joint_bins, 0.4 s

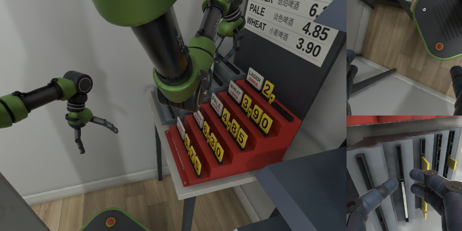R joints -11 29 98 -24 -100 -136, 635 -143 248, -1 14 -99, -75 65 10, 16, tips 0 -17 145, 12 16 147, -12 16 146. L joints 3 -29 114 2 -110 -40, 241 164 -28, 14 -44 -89, -83 43 -34, 126, tips 0 75 145, 12 -74 147, -12 -74 147. Torso joints 669. Base. Camera -69 -391 549, 65 43 -62, 55 -83 1

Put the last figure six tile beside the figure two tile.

102 151 75 119 149 163 32 128 128 128 128 128 128 128 128 128 128 128 128 128 128 128 255 128 128 128 128 128 128 128 128 128 128 128 128 128
